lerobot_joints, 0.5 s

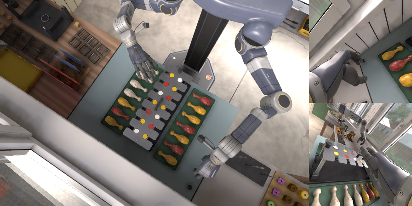R joints 82 62 -69 121 104 -65 -29, 398 -157 203, 22 38 -90, 45 78 44, 30, tips 55 104 74, 27 143 97, 4 153 102, -18 145 98, -40 122 85. L joints 45 89 -77 63 71 -66 18, 669 315 172, 0 0 -100, -100 0 0, 45, tips 14 -17 124, 24 -77 125, 6 -77 126, -10 -40 66, -21 -40 59. Torso joints 510. Base. Camera 703 85 1135, -18 -12 -98, -52 85 0
{"right_j1.pos": 81.9, "right_j2.pos": 61.8, "right_j3.pos": -69.3, "right_j4.pos": 120.5, "right_j5.pos": 103.9, "right_j6.pos": -64.8, "right_j7.pos": -29.4, "right_grip.pos": 31, "right_thumb_x.pos": 55.3, "right_thumb_y.pos": 103.7, "right_thumb_z.pos": 74.3, "right_index_x.pos": 26.7, "right_index_y.pos": 143.2, "right_index_z.pos": 96.8, "right_middle_x.pos": 4.3, "right_middle_y.pos": 153.3, "right_middle_z.pos": 102.1, "right_ring_x.pos": -17.8, "right_ring_y.pos": 144.8, "right_ring_z.pos": 98.0, "right_little_x.pos": -39.6, "right_little_y.pos": 122.5, "right_little_z.pos": 84.9, "left_j1.pos": 45.0, "left_j2.pos": 88.7, "left_j3.pos": -76.7, "left_j4.pos": 63.1, "left_j5.pos": 71.4, "left_j6.pos": -65.8, "left_j7.pos": 18.3, "left_grip.pos": 47, "left_thumb_x.pos": 14.4, "left_thumb_y.pos": -16.6, "left_thumb_z.pos": 124.2, "left_index_x.pos": 24.1, "left_index_y.pos": -76.9, "left_index_z.pos": 125.0, "left_middle_x.pos": 6.1, "left_middle_y.pos": -76.7, "left_middle_z.pos": 125.6, "left_ring_x.pos": -9.7, "left_ring_y.pos": -40.1, "left_ring_z.pos": 65.9, "left_little_x.pos": -21.1, "left_little_y.pos": -39.6, "left_little_z.pos": 59.0, "t1.pos": 509.8, "forward.pos": 0.0, "left.pos": 0.0, "turn_left.pos": 0.0}

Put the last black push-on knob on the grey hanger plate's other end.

{"right_j1.pos": 82.7, "right_j2.pos": 61.5, "right_j3.pos": -69.2, "right_j4.pos": 121.2, "right_j5.pos": 104.2, "right_j6.pos": -65.1, "right_j7.pos": -29.4, "right_grip.pos": 30, "right_thumb_x.pos": 55.6, "right_thumb_y.pos": 103.7, "right_thumb_z.pos": 74.2, "right_index_x.pos": 26.7, "right_index_y.pos": 143.2, "right_index_z.pos": 96.7, "right_middle_x.pos": 4.0, "right_middle_y.pos": 153.0, "right_middle_z.pos": 101.7, "right_ring_x.pos": -17.9, "right_ring_y.pos": 144.7, "right_ring_z.pos": 98.1, "right_little_x.pos": -39.5, "right_little_y.pos": 122.6, "right_little_z.pos": 84.8, "left_j1.pos": 45.6, "left_j2.pos": 88.8, "left_j3.pos": -76.6, "left_j4.pos": 64.1, "left_j5.pos": 71.4, "left_j6.pos": -65.9, "left_j7.pos": 18.7, "left_grip.pos": 47, "left_thumb_x.pos": 14.5, "left_thumb_y.pos": -15.9, "left_thumb_z.pos": 124.2, "left_index_x.pos": 24.1, "left_index_y.pos": -77.0, "left_index_z.pos": 125.0, "left_middle_x.pos": 6.0, "left_middle_y.pos": -76.4, "left_middle_z.pos": 125.5, "left_ring_x.pos": -9.8, "left_ring_y.pos": -40.0, "left_ring_z.pos": 65.9, "left_little_x.pos": -20.8, "left_little_y.pos": -39.6, "left_little_z.pos": 59.1, "t1.pos": 509.8, "forward.pos": 54.7, "left.pos": 0.1, "turn_left.pos": 0.0}
